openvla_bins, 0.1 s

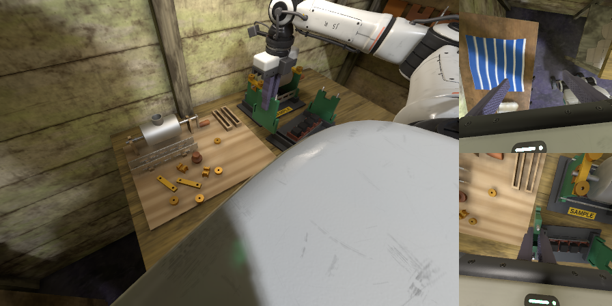R 124 -159 622, 0 64 77, 79 -47 39, 11. L -561 217 123, 0 64 77, 69 -55 46, 128. Base. Head -46 50. Camera 528, 0 -64 -77

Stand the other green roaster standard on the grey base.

145 135 123 128 126 126 0 128 128 128 128 128 128 255 128 128 128 128 128
